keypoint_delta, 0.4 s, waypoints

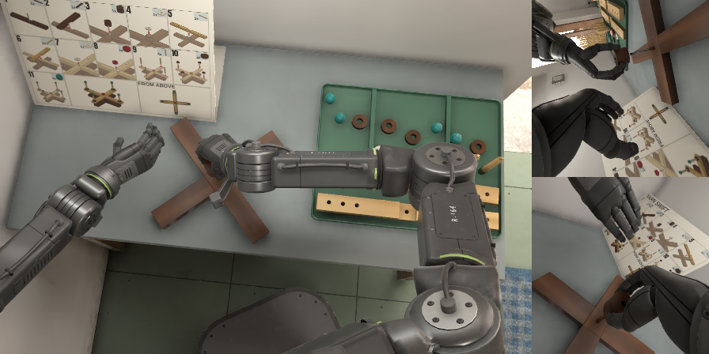R -109 1006 277, -12 99 -9, -63 0 78, 30, tips 13 18 104, 18 59 105, 3 62 105, -11 56 102, -23 57 91. L -249 955 318, -14 51 85, -99 -2 -15, 49, tips 13 -8 104, 18 -70 106, 3 -70 105, -10 -71 102, -23 -73 91. Base. Camera 1130, 0 97 25, 100 0 0

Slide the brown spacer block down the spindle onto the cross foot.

R497518496493500516512500492t500516496i500492498m500492498r501497500l500500500 L500500500504500501495500499t500500500i500500500m500500500r500500500 B500500500
